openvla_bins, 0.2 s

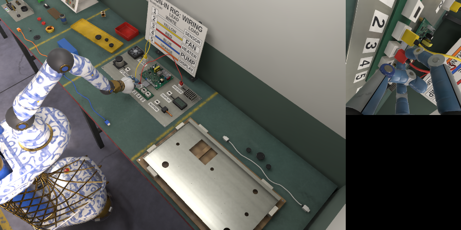R -189 -172 1619, 53 -15 84, 47 -77 -43, 23, tips 0 28 100, 15 4 147, -14 2 146. Base. Camera 2118, 0 -56 -83

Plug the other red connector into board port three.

126 129 128 132 140 120 14 128 128 128 128 128 128 128 128 128 128 128 128
